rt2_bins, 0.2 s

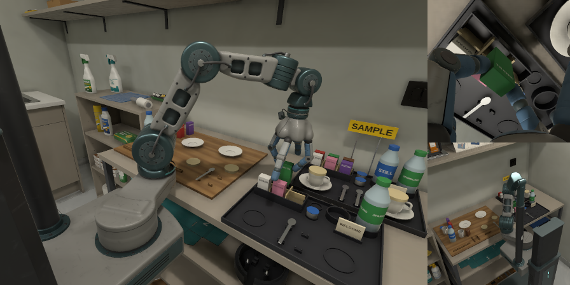R 491 -235 988, 0 1 -100, 1 -100 -1, 34, tips 0 -27 157, 108 0 150, 0 25 157, -108 0 150. Base. Camera -156 -414 1319, 74 55 -39, 60 -80 3

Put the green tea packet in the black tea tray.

0 130 128 121 130 130 128 224 128 128 128 128 128 128 128 128 128 128 128 128 128 128 128
